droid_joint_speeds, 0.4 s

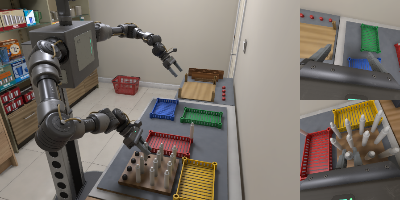R joints 46 56 -85 122 -15 -69 -75, 505 -303 114, 71 -7 -70, -10 -99 -1, 18. L joints 77 68 -89 107 -36 -22 -79, 614 399 244, 68 -18 -71, -26 -97 0, 110. Torso joints 881. Base. Camera 636 -1120 781, -13 89 -45, 99 14 -1

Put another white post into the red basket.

[0.06, -0.15, -0.01, 0.08, -0.09, 0.13, -0.26, 1.00, 0.00, 0.00, 0.00, 0.00, 0.00, 0.00, 0.00, 0.00, 0.000, 0.000, 0.000, 0.000]
